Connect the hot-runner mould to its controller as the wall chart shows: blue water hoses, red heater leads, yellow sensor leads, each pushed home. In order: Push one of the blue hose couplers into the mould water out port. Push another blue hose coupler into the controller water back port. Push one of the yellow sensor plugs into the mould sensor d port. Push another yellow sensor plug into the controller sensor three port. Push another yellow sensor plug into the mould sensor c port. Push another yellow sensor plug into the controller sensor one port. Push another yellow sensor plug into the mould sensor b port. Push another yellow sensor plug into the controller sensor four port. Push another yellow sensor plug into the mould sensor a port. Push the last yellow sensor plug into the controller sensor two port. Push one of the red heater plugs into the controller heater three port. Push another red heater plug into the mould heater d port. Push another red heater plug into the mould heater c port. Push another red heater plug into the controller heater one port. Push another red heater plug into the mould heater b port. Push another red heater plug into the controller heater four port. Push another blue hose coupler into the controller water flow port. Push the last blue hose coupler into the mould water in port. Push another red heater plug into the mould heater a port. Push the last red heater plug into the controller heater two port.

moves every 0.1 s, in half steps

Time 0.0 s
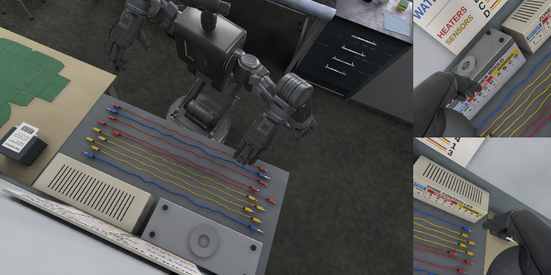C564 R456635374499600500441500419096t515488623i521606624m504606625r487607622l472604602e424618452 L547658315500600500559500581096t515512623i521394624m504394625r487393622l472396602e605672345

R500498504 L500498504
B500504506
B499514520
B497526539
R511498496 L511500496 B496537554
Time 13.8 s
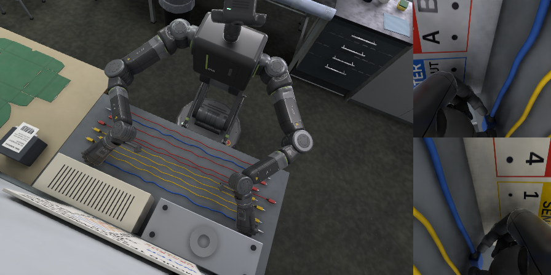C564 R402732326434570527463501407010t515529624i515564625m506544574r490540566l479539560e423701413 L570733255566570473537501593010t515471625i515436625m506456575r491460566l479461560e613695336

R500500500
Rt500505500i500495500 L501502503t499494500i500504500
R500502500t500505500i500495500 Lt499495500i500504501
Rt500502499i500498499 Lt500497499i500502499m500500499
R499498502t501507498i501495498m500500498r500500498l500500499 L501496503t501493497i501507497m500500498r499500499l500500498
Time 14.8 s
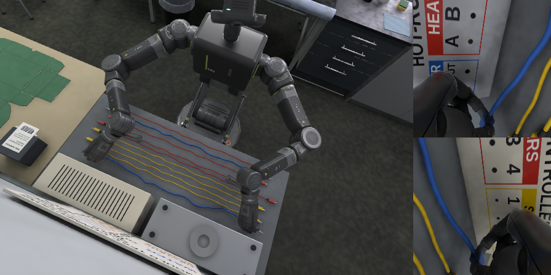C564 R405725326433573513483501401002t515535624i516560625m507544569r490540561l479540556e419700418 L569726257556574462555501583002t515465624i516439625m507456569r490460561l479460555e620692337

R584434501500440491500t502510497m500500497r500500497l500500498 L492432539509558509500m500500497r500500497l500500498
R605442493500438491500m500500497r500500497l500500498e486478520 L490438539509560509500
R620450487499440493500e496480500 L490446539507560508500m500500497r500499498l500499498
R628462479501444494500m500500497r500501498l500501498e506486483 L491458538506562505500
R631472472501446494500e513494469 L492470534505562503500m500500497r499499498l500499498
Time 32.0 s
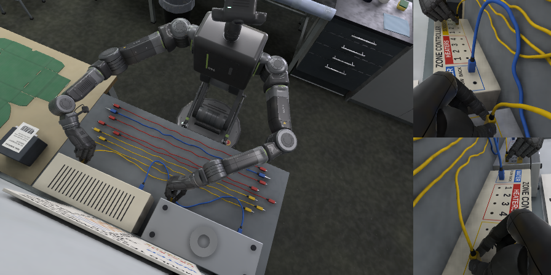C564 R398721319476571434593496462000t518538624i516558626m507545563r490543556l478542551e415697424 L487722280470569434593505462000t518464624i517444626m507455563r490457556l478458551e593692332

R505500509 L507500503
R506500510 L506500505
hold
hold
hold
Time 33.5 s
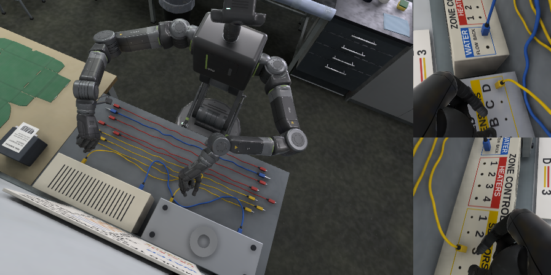C564 R401710329444568452564499423007t515531624i515564626m507543569r490540561l479539556e409691444 L508710284509563423599504515008t516470624i515437625m507457570r490458562l478461556e603688332

R508490548499554502500m499500503 L630498489498452499500m499501504r500500502l501501503e565496512
R502498547500556500500m500500502r500501503l500500503 L632506484501454498500r500500502
R497508543502556501500m500500502 L629510480502456496500m500500502l500500502
R495516538502554501500m500500502r500500501 L626514479502456496500m500499502r500501501
R493522532502554501500m500500502r500500501 L627520477503454499500r500501501
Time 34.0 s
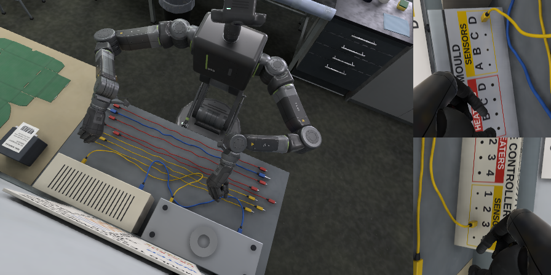C564 R400712340429568481526499403007t515531624i516563626m506543572r490540565l479539559e408691447 L538712280536562431587503549008t515470624i515437625m506457574r490459564l478461559e618688336

R491526527500556500500m500501502 L626526474504452500500r500501501
R493530519501556498500 L619532471505448503500r500501501e535504515
R494534513502554496500e514518447 L605534466507444503500
R493534505502552496500e517516442 L579536469507442503500
R495532502502550496500e520514441 L553534477508444506500
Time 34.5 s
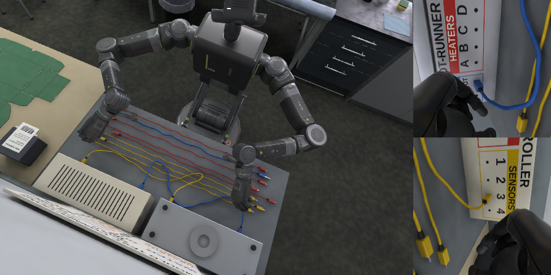C564 R398719344429569509487500401008t515531624i516563626m506543574r490540566l479539559e411696438 L562719275558566452562502578008t515470624i515437625m506457574r490460566l478461559e625690339

R496528498502544496500 L525534485505450507500
R499524497501538498500 L511528492505458507500
R501524498501524498500 L502528496503474504500
R502526501 L500524500
R501518503 L501518503500498500500
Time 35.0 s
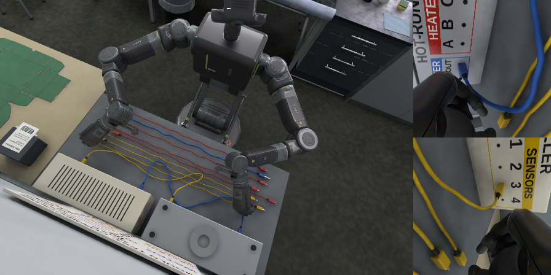C564 R397726344435571528462501408008t515531624i516563626m506543574r490540566l479539559e414699428 L566728273566570473537501593008t515470624i515437625m506457574r490460566l478461559e617693337

hold
R500500500
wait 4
L499498502
hold
hold
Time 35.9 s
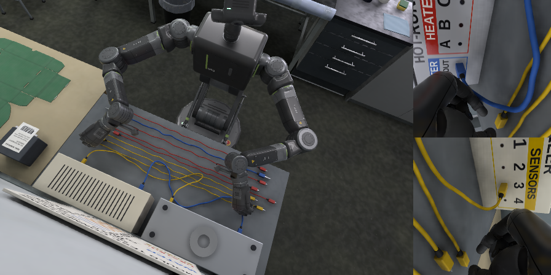C564 R397727344435571528462501407008t515531624i516563626m506543574r490540566l479539559e415700428 L566728273566570473537501593008t515470624i515437625m506457574r490460566l478461559e617694337

R501506503499500502500 L498506504
R501516503499498502500 L498516504
R501524503 L497526505
R501524503 L500526504i500501500
R501516503 L501518503
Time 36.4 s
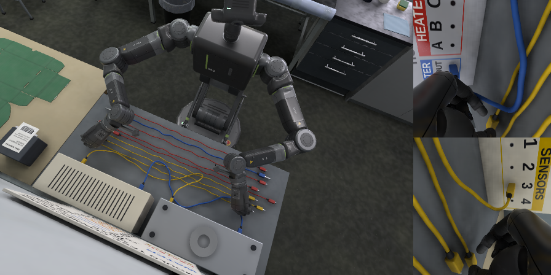C564 R397731344434570527463501407008t515531624i516563626m506543574r490540566l479539559e415701429 L565732274566570473537501593009t515470624i515436626m506457574r490460566l478461559e617696337

hold
hold
hold
Rt500504501i500494500 L501502503t500495500i501506500
R500500500 L501504503
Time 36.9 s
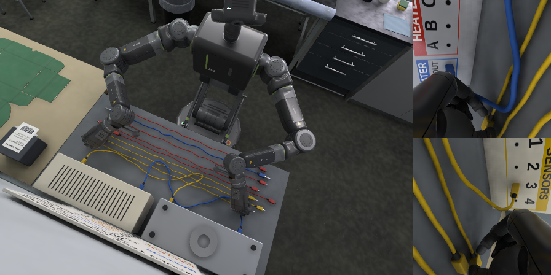C564 R397732344434570527463501407004t515532625i515560626m506543574r490540566l479539559e415702429 L565733274565570472537502593005t515467625i515439626m506457574r490460566l478461559e617696337

Rt500505500i501493500 L501506503t500495500i501506500
Rt500506500i501493500 Lt500495500i501507500
R501498503t501505498i501496498 L499500502t500498499i501504499
R501494503t501509497i501492496m500500498r500500498l500501499 L500494504502502501500t501491498i502510497m500500499r500500499l500500499
R503484504498490499500t501513495i502488494m500500497r500500497l501500497 L504480511501512503500t501486496i502515495m500500497r500500497l501500497
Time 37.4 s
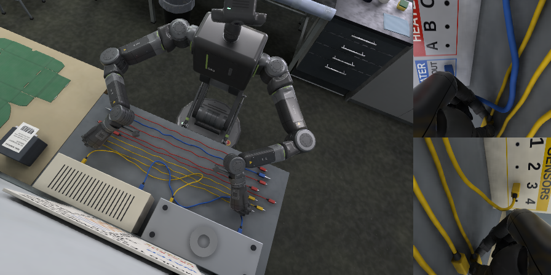C564 R397732344434570527463501407001t515535625i516557626m506544573r490540565l478539559e415702429 L565733274565571472538501592000t515465625i516442626m506456574r490460565l478461559e617696337

R505470503496480498500m500500497r500500497l501501497 L510462525502524505500t501485496i502515495
R512454503497466496500i502488496m500500497r500500497 L518450551503540508500m500500497r500500497l501499497
R519446502498458495500m500500497r500500497l500500498 L523446578506550512500t501490497i502512496m500500497r500500497
R526440497498450495500m500500497r500500497l500500498 L514448596506556512500t501491497i502511497m500500497l500499498
R531440491498448495500 L495450598506560512500t501490497i502512496m500500497r500500497l500500498
